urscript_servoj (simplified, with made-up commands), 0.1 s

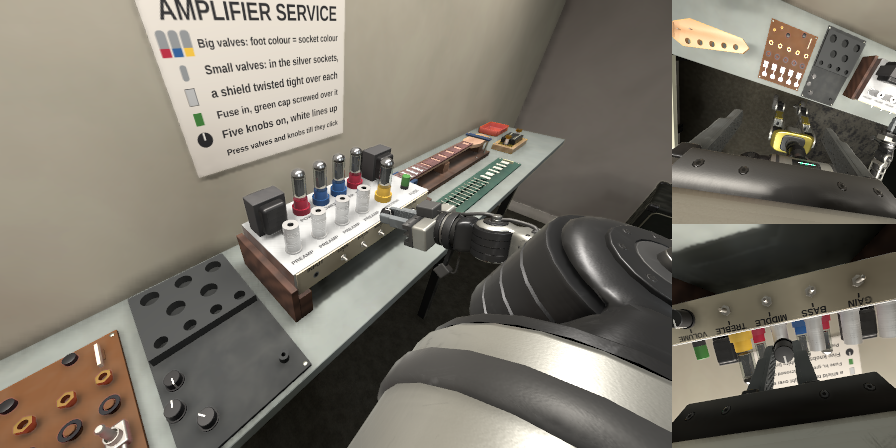R joints 103 138 -127 128 -17 -1 -100, 318 -488 161, 96 -9 -27, 9 100 -2, 24. L joints 165 9 -145 56 163 -115 25, 373 155 578, 0 0 -100, 0 -100 0, 110. Torso joints 485. Base. Head -48 38. Camera 97 -64 497, 53 -59 -61, -74 -67 0
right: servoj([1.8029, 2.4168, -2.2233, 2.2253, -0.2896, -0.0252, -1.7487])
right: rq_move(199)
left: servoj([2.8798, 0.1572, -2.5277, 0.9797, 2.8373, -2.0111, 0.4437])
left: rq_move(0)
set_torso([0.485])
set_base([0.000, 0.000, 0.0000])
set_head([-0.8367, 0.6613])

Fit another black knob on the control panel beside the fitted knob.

right: servoj([1.9311, 2.5283, -2.2938, 2.1362, -0.3474, 0.1213, -1.8008])
right: rq_move(255)
left: servoj([2.8801, 0.1572, -2.5277, 0.9805, 2.8365, -2.0101, 0.4436])
set_base([0.000, 0.000, 0.0003])
